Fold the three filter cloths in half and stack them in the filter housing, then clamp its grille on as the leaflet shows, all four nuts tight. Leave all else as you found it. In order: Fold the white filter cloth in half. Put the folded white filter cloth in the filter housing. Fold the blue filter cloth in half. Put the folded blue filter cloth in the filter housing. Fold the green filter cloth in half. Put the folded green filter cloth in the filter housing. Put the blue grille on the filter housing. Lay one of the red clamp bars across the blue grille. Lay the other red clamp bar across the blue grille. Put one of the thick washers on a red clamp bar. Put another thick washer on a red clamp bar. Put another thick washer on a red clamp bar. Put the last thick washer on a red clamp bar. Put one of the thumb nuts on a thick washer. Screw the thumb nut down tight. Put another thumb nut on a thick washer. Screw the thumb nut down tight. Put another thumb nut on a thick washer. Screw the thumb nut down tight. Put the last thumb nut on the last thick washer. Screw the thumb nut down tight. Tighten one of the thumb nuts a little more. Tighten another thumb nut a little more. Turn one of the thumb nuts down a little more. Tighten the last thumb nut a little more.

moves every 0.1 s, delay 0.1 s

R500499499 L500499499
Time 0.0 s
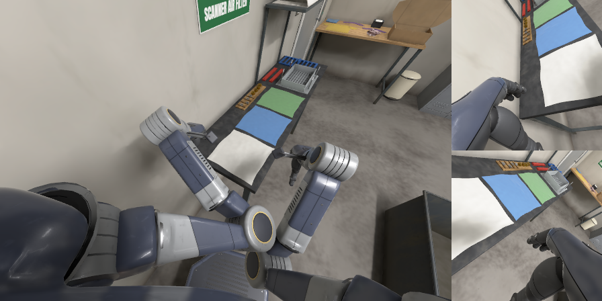C552 R557626328500600500523500597096t515488623i521606624m504606625r487607622l472604602e525629256 L474617342500600500477500403096t515512623i521394624m504394625r487393622l472396602e512604273 E514552

Le495506501
Le488516503
R499500499 L499500499e483521504
Le482521504
hold
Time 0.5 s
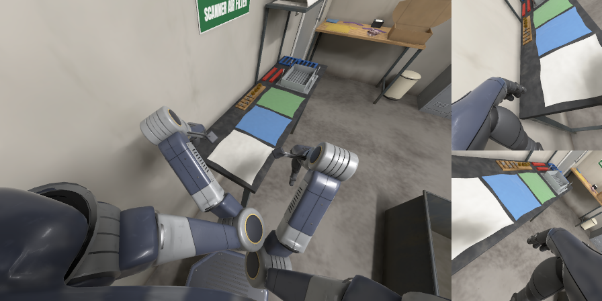C552 R557626328500600500523500597096t515488623i521606624m504606625r487607622l472604602e525629256 L474617342500600500477500403096t515512623i521394624m504394625r487393622l472396602e507610274 E514552

hold
hold
hold
B501496504
B502490511
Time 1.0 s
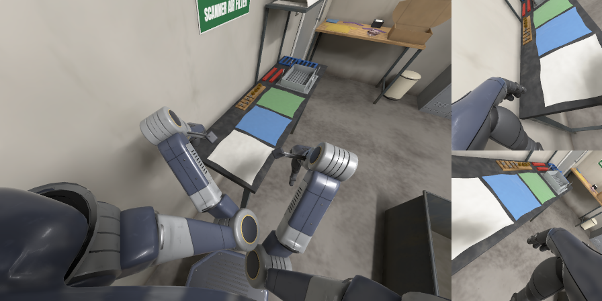C552 R557626328500600500523500597096t515488623i521606624m504606625r487607622l472604602e525629256 L474617342500600500477500403096t515512623i521394624m504394625r487393622l472396602e505613274 E514552

B502483519
B503477525
B505471532
B507465539
B508459545
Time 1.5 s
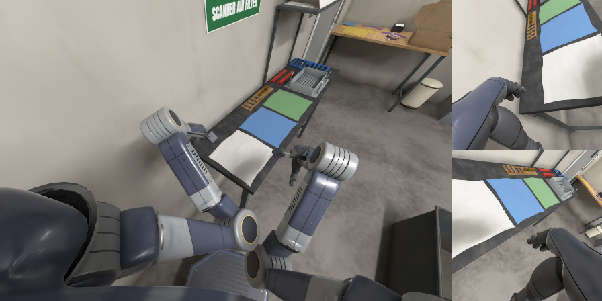C552 R557626328500600500523500597096t515488623i521606624m504606625r487607622l472604602e524629256 L474617342500600500477500403096t515512623i521394624m504394625r487393622l472396602e504613274 E514552

B509454551
B510449556
B511445561
B512441565
B513438568
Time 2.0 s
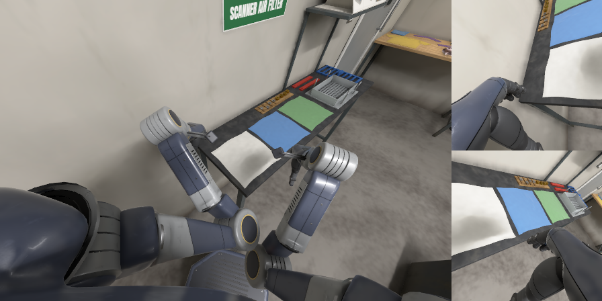C552 R557626328500600500523500597096t515488623i521606624m504606625r487607622l472604602e523629256 L474617342500600500477500403096t515512623i521394624m504394625r487393622l472396602e503613275 E514552

B514435572
B514433574
B514432576
B515431577
B516430577
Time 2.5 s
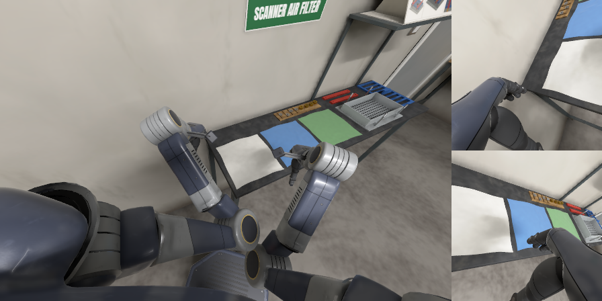C552 R557626328500600500523500597096t515488623i521606624m504606625r487607622l472604602e525629257 L474617342500600500477500403096t515512623i521394624m504394625r487393622l472396602e505613275 E514552

B515430577
B515432576
B514434574
B514436571
B513438568
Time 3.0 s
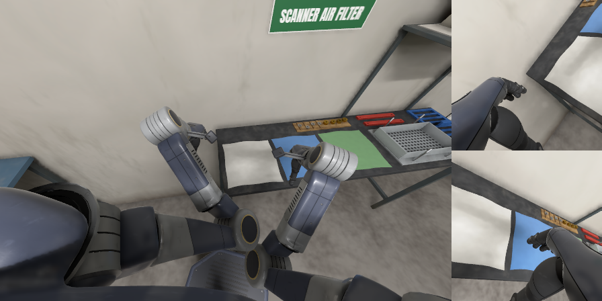C552 R557626328500600500523500597096t515488623i521606624m504606625r487607622l472604602e522629256 L474617342500600500477500403096t515512623i521394624m504394625r487393622l472396602e502613275 E514552

B512441565
B511446561
L499500499 B510450556
B509455550
B507460544
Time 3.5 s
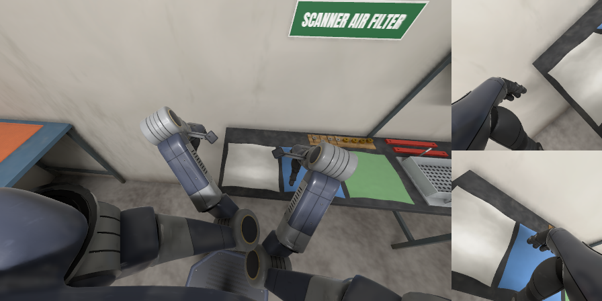C552 R556626328500600500523500597096t515488623i521606624m504606625r487607622l472604602e522629256 L474617342500600500477500403096t515512623i521394624m504394625r487393622l472396602e503613274 E514552

B506466538
B505471532
B504477525
B502484517
B501491510
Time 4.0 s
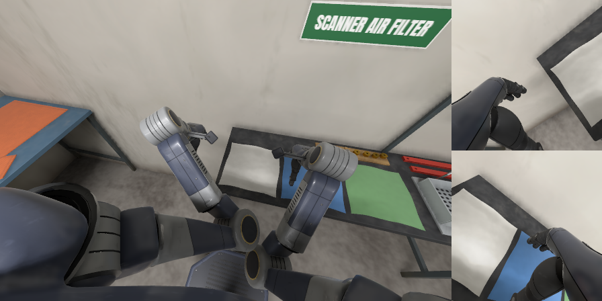C552 R556626328500600500523500597096t515488623i521606624m504606625r487607622l472604602e523629256 L474617342500600500477500403096t515512623i521394624m504394625r487393622l472396602e504613274 E514552

hold
hold
hold
hold
hold
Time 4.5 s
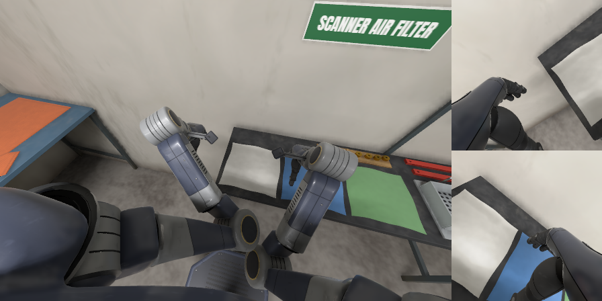C552 R557626328500600500523500597096t515488623i521606624m504606625r487607622l472604602e525629256 L474617342500600500477500403096t515512623i521394624m504394625r487393622l472396602e505613274 E514552

hold
E488495
E462483
E428469
E399456
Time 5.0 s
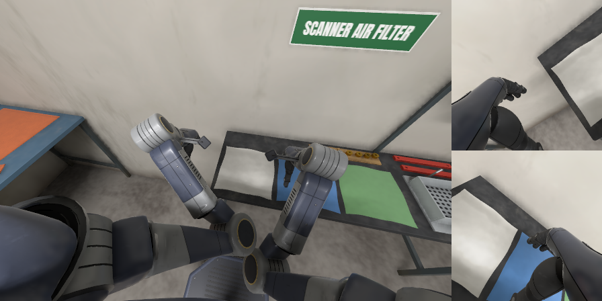C550 R548627332500600500515500599096t515488623i521606624m504606625r487607622l472604602e523630258 L465618339500600500485500401096t515512623i521394624m504394625r487393622l472396602e501614274 E509549

E384450
E388452
E411462
E446477
hold
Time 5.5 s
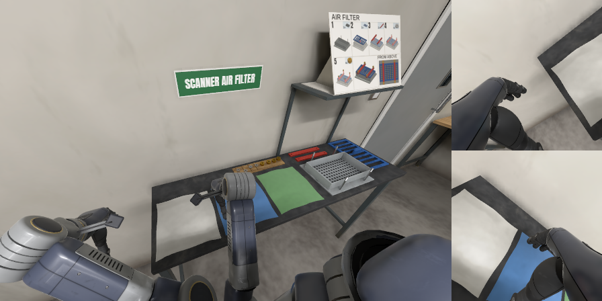C537 R489631342500600500461500592096t515488623i521606624m504606625r487607622l472604602e506634265 L414622304500600500539500408096t515512623i521394624m504394625r487393622l472396602e479618267 E477536

hold
hold
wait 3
E503501
E521512
E550528
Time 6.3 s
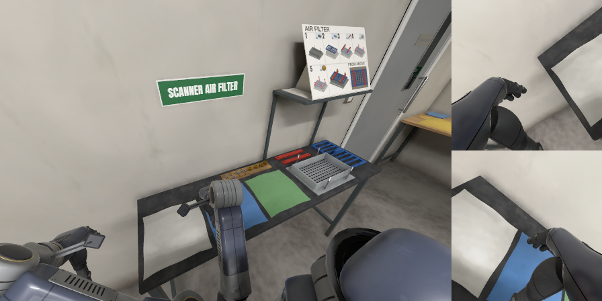C535 R484632341500600500457500590096t515488623i521606624m504606625r487607622l472604602e504635265 L411622300500600500543500410096t515512623i521394624m504394625r487393622l472396602e478618266 E475535

E578543
E590550
E579544
E551528
hold
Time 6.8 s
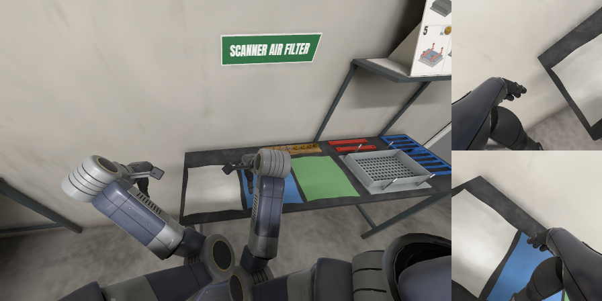C547 R523628341500600500490500600096t515488623i521606624m504606625r487607622l472604602e516631262 L440619327500600500510500400096t515512623i521394624m504394625r487393622l472396602e491615273 E495546

hold
hold
hold
hold
hold
R497505503500498500500t500505501i500496501m500495500r500495500l500497502 L506507504500502500500t500495501i500504501m500505500r500505500l500503502
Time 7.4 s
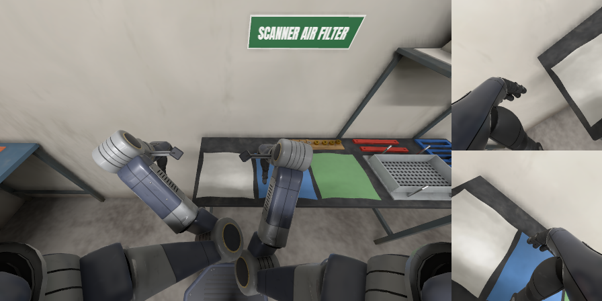C549 R532627338500600500499500600096t515488623i521606624m504606625r487607622l472604602e518630261 L448618332500600500501500400096t515512623i521394624m504394625r487393622l472396602e495614274 E500549

R495511507500495500500t500512501i500488501m500488500r500488500l500491505 L513515509500505500500t500489501i500512501m500512500r500512500l500509505
R494513508500494500500t500512501i500486501m500488500r500488500 L515518511500506500500t500488501i500514501m500512500r500512500
R494513508500495500500t500512500i500489500m500488500r500488500l501491504 L515517511500506500500t500487500i500511500m500512500r500512500l501509504
R494513508500495500500t500512500i500489500m500488500r500488500l501490503 L515517511501506500500t500488500i500511500m500512500r500512500l501510503
R494512508501495500500t500512500i500489500m500488500r500488500l500490502 L515517511501506500500t500488500i500511500m500512500r500512500l500510502
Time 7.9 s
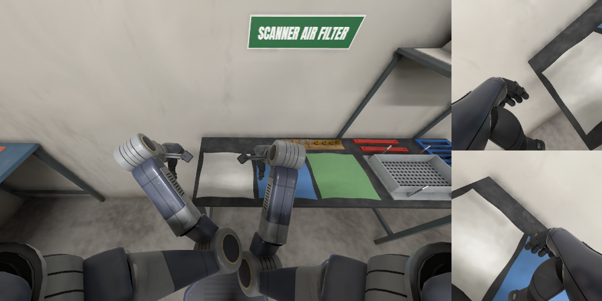C549 R529634343500600499489501599067t515506624i521588626m504589625r488589622l473591608e521631260 L456627338500600500490500400067t515494624i521412626m504412625r488411622l473409608e494618267 E500549

R494512508501494500500t500504500i500499500m500499500r500495500l500494501 L514517511500505500500t500495500i500501500m500501500r500506500l500506501
R494512508500494500500t501515499i500494500m500497500r500496500l500495500 L515517511500505500500t501485499i500506500m500503500r500505500l500505500e500503494
R494513509500495500500t500499500i500500499m500499500 L515517512501506500500t500501500i500501500m500501500e500502495
R494513509501495501500t500511499i500492499m500494499 L515517512501506500500t500489499i500508499m500506499r500502500
R494512508501495500500t499497500i500499500m500497500r500499500 L515517511500506500500t499503500i500501500m500503500
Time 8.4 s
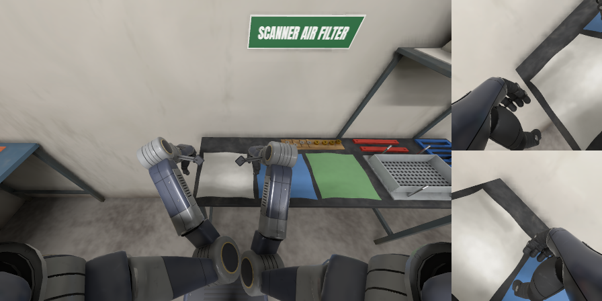C549 R526640348500600500480500598050t515516624i521580625m504582625r488581622l473582609e522632261 L463636345500600500481500402050t516484624i521420626m504418625r488420622l473418609e493620264 E500549

R494512507500495500500m500498500 L515517510500506500500m500502500
R493512508500494500500 L514517511501505500500i500498500
R494512509501494500500 L514517511501505499500
R494513508501495500500 L515517511500506499500t500501500
R494513508500495500500 L514517511500506500500
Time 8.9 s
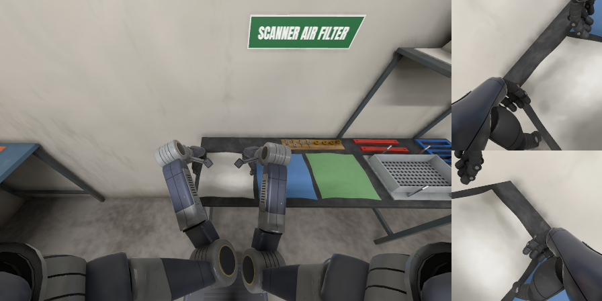C549 R522647353500600500470500595049t515515624i521579625m504580625r488580622l473582609e523632262 L471645351500600500471500404049t515485624i521421625m504420625r488420622l473418609e492622263 E500549

R494512508500495500500 L515517511501506500500
R494511507500495500500 L514516510501505500500
R496507504 L508509506
R499502501501499500500
L500499499
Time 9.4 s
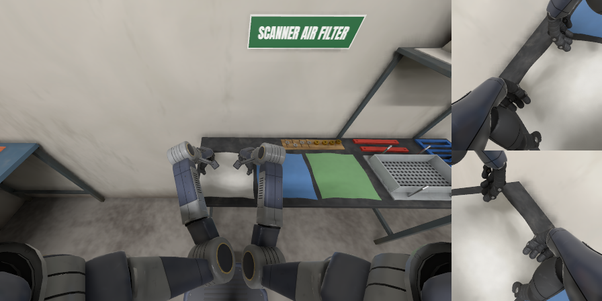C549 R520653356500600500463500593049t515515624i521579625m504580625r488580622l473582609e523632263 L477653356500600500463500407050t515485624i521421625m504420625r488420622l473418609e490622264 E500549

Le503497501
hold
R500499499
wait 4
R500499498 L499499498
hold
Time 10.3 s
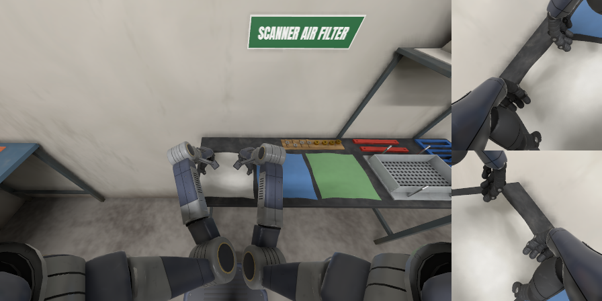C549 R520653357500600500463500593049t515515624i521579625m504580625r488580622l473582609e523632263 L477653356500600500463500407050t515485624i521421625m504420625r488420622l473418609e491622264 E500549

hold
R499499499 L500499499
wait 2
R500502499 L500502500500501500500
R501504500 L501504500
R501505500 L501505500
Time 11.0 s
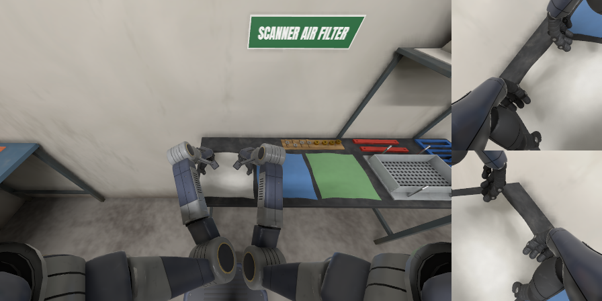C549 R520653356500600500463500593049t515515624i521579625m504580625r488580622l473582609e524632263 L477654357500600500462500407050t515485624i521421625m504420625r488420622l473418609e491622264 E500549

R501505500e497499501 L501505500
R501505500 L501505500
R500505500 L501505500
R501505500 L501505500
R501505500 L501505500
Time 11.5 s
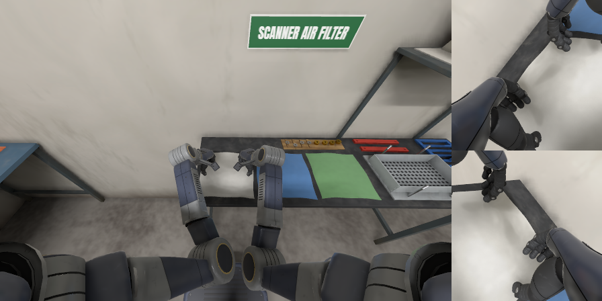C549 R520656357500600500463500593049t515515624i521579625m504580625r488580622l473582609e523632262 L478656357500600500462500407050t515485624i521421625m504420625r488420622l473418609e490622264 E500549

R501505500499499501500 L501505500
R500505500 L500504500
R500504499500500500500 L500504499
R500503499 L500504499
R500502499 L500503499
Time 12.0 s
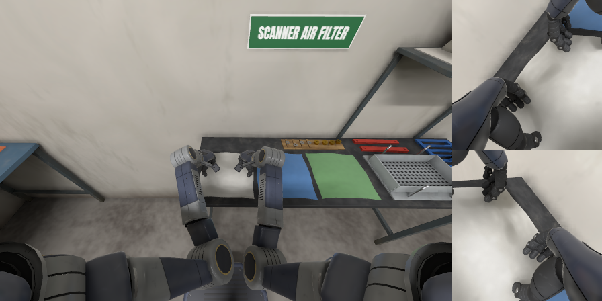C549 R520659357500600499462501592049t515515624i521579625m504580625r488580622l473582609e524632262 L478659357500600500462500407050t515485624i521421625m504420625r488420622l473418609e489623263 E500549

R499503499 L500503499
R499504499 L500503499
R500504499 L500503499
R500504499 L500504499
R500503499 L500504499
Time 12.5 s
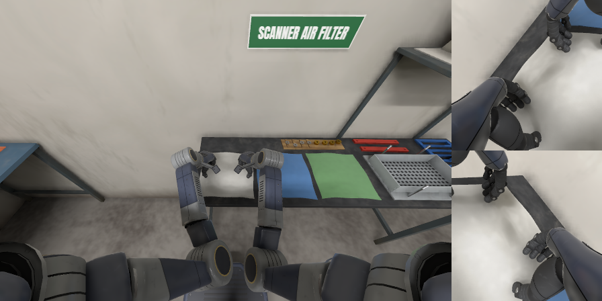C549 R520661357500600499462501593049t515515624i521579625m504580625r488580622l473582609e525633262 L478661357500600500462500407050t515485624i521421625m504420625r488420622l473418609e489624263 E500549

R500503499 L500503499
R500503499 L499503499
R500504499 L499504499
R500504499 L500504499
R500503499 L500503499
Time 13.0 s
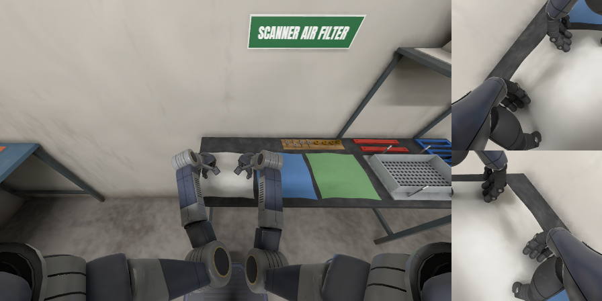C549 R520663357500600499462500593049t515515624i521579625m504580625r488580622l473582609e525633261 L478663358500600500462500407050t515485624i521421625m504420625r488420622l473418609e488625262 E500549

R500503498 L500503498
R500500500500500500500 L500500500500500500500
R500500500t501499500 L500500499
R500500499 L500500499t501501500
Ri500501500
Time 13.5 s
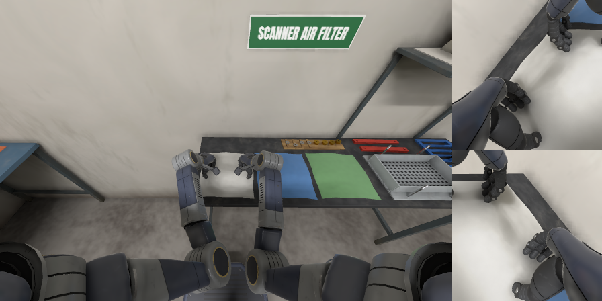C549 R520663358500600500462500593049t515514624i521579625m504579625r488580622l473582609e526633261 L478663358500600501462501407050t515486624i521421625m504421625r488420622l473418609e488625262 E500549

Lm500500501
hold
Lt501500501
Rm500499501 L499501498
R500501499 Lt500499500
R500502499 L500502499
Lt500501499
L500503499
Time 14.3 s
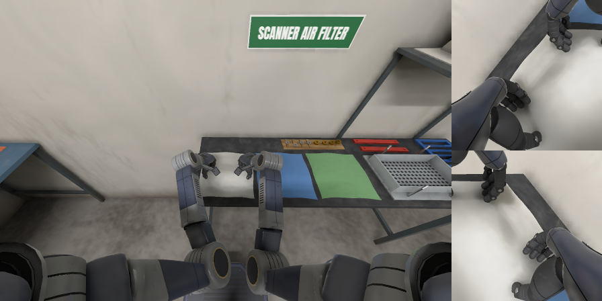C549 R520663358500600501462499593050t515514624i521579625m504579626r488580622l473582609e526633261 L478663358500600501462501407050t515485625i521421625m504421626r488420622l473418609e488625262 E500549

hold
R500503499
Lt500500501m500499500
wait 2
L500504499
Rt500501501m499500500
hold
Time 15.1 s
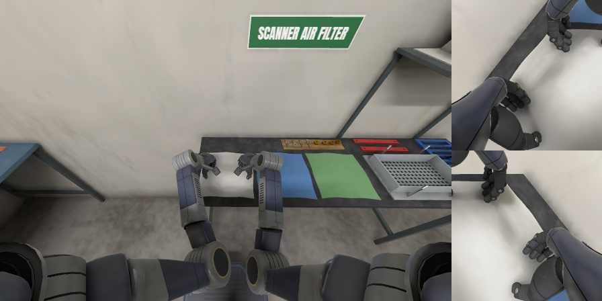C549 R520663358500600501462499593050t515514624i521579625m504579626r488580622l473582609e526633261 L478663358500600501462500407050t515486625i521421625m504420625r488420622l473418609e488625262 E500549

hold
Rt500504500i500497500m500496500r500497500l500497500 Lt500497500i500503500m500503500r500503500l500503500
Rt500505500i500495500m501495500r500495500l500496500 Lt500495500i500505500m500505500r500505500l500504500
R500502499i500495500r500495500l500496500 L499503499r500505500l500504500
Ri500495500m500499500r500495500l500496500 Li500505500m500505500r500505500l500504500
Rt500506499i500495500r500495500l500496500 Li500505500m500505500r500505500l500504500
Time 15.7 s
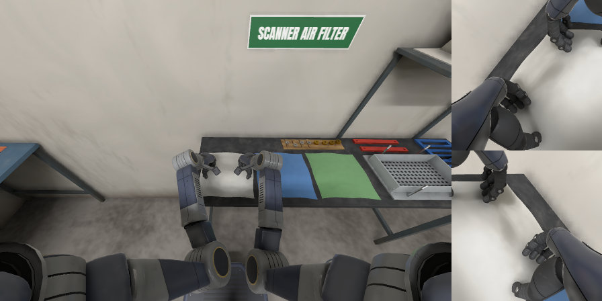C549 R520663358500600500462500593045t515515625i521574625m504577626r488575622l473577609e525633261 L478663358500600501462500407047t515485625i521424625m504423625r488425622l473423609e488625263 E500549

Ri500495500r500495500l500496500 Lt500499500i500505500m500505500r500505500l500504500
Rt501507500i500495500r500495500l500495500 Li500505500m500501500r500505500l500505500
Ri500495500r500495500l500495500 Li500505500r500505500l500505500
Rt500506500i500495500r500495500l500495500 Li500505500r500505500l500505500
Rt500507500i500494500r500495500l500495500 Li500505500r500505500l500505500
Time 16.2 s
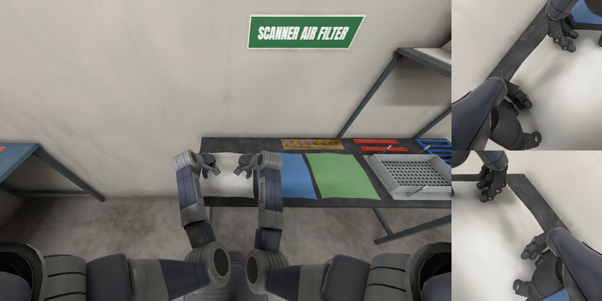C549 R520663358500600500462500593038t515519625i521567625m504578626r488567622l472570609e525633261 L478663358500600501462501407043t515485625i521432625m504423626r488433622l472430609e488625262 E500549

Rt500508499i500495500r500495500l500495500 L499504498i500506500r500505500l500505500
Rt501503499i500494500r500495500l500495500 Li500507500r500505500l500505500
Ri500494500r500494500l500495500 L499504498t501492499i500505499m500502500r500498500l500499500
Ri500494500r500494500l500494500 Lt502478496i500512496m500506498r500497500l500498500
Ri500493500r500494500l500494500 Lt503467491i499518493m500510497r500498500l500499500
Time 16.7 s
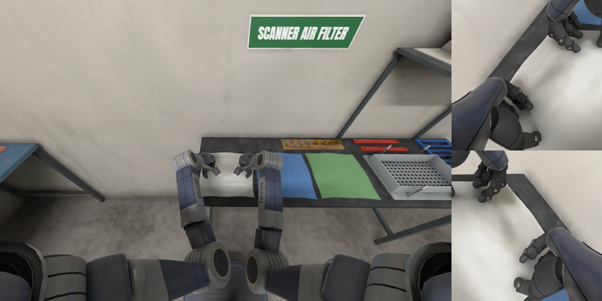C549 R520663358500600500462500593031t515522624i521560626m504578625r488560622l472563609e525633261 L478663358501600502463502407039t515483625i521434626m504424626r488439622l472436609e487625262 E500549

R501503498i500492499r500494500l500494500 Lt503469489i499521492m500511497r500501500l500502500
R501503497t500505499i500494498m500498499r500504500l500501500 Lt502480492i499516495m500509499r500504500l500504500
Rt501519496i499488495m500494499l501505500 L499502498m500508499r500505500l500504500
Rt502530491i498483492m501491498 Lt502488495i500512496m500506499r500505500l500504500
Rt503530489i498482492m501490498r500501500l500501500 L499503498t502486494i500514495m500506499r500504500l500505500
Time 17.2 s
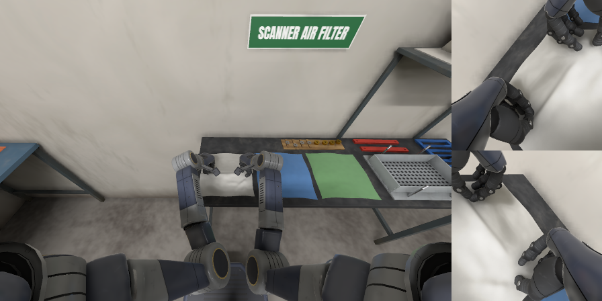C549 R520663358499600501462499593020t516529623i521554625m504575625r488558622l472559609e526633261 L478664358500600501462501407000t516456618i520447623m504436623r488440622l472438609e487625261 E500549

Ri499486494m500491498r500498500l500498500 Lt502486494i499515495m500505500r500504500l501505500
R500501499t504519492i499485494m500493499r500496500l500496500 L501504498499501500500t502485494i498516495m500504500r500504500l501504500
R499502499t504519491i497483493m500495499r500495500l500496500 Lt499511506i499495502m500497503l500503500
R501500500i497482492m500496500r500495500l500496500 L500500499500500500500t500508506m500500503r500506500l500505500
Rt506521491i498482491m500496500r500496500l500496500 Lt501506505m500501502l500506500
